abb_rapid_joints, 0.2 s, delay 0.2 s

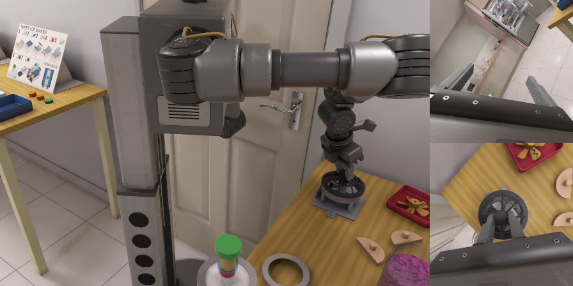R joints 97 8 -119 115 -55 -26 -17, 477 -41 110, 32 18 -93, 49 -87 0, 28. L joints 13 0 142 139 68 -9 -109, -279 237 212, -87 -50 -2, -15 30 -94, 110. Torso joints 838. Base. Camera 168 -881 679, -6 86 -51, 100 8 1
T_ROB_R: MoveAbsJ [96.9,8.2,-119.2,115.5,-55.5,-26.4,-16.8], vmax, fine, tool0;
T_ROB_R: g_MoveTo 28.4;
T_ROB_L: MoveAbsJ [13.4,0.1,142.3,139.3,67.8,-9.1,-109.2], vmax, fine, tool0;
T_ROB_L: g_MoveTo 110.0;
Set_torso [837.6];
Set_base [0.0,0.0,0.0];

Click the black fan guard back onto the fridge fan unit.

T_ROB_R: MoveAbsJ [95.1,8.3,-119.9,113.9,-54.5,-27.5,-18.6], vmax, fine, tool0;
T_ROB_R: g_MoveTo 0.5;
T_ROB_L: MoveAbsJ [13.6,0.1,142.1,139.6,67.7,-8.9,-109.3], vmax, fine, tool0;
Set_base [0.2,0.0,0.0];
